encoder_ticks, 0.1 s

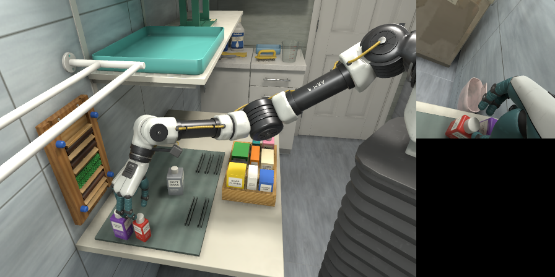R joints 35 39 62 53 -71 -37, 548 -509 129, 0 0 -100, 95 31 0, 32, tips 15 23 124, 24 70 125, 6 70 125, -10 40 66, -21 39 60. Torso joints 437. Base. Camera 754 33 696, -55 -64 -54, -75 66 -2
2443,2489,2751,2654,1239,1625,32,15,23,124,24,70,125,6,70,125,-10,40,66,-21,39,60,437,0,0,2048

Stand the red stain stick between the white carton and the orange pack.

2441,2489,2754,2651,1241,1633,32,15,24,124,24,71,125,6,70,125,-10,40,66,-21,40,59,437,0,0,2048
